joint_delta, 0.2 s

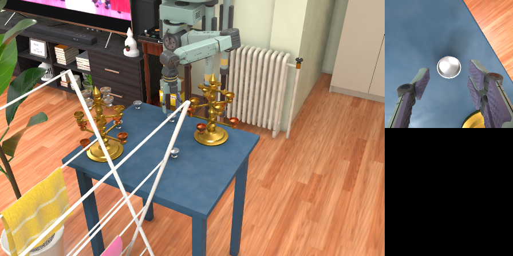R joints -84 104 87 113 76 88 98, 628 199 72, 0 0 -100, -79 61 0, 57. Torso joints 617. Base. Camera 2013 1039 1044, -73 -39 -56, -47 88 0

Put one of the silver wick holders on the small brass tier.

R501489517505517488497500
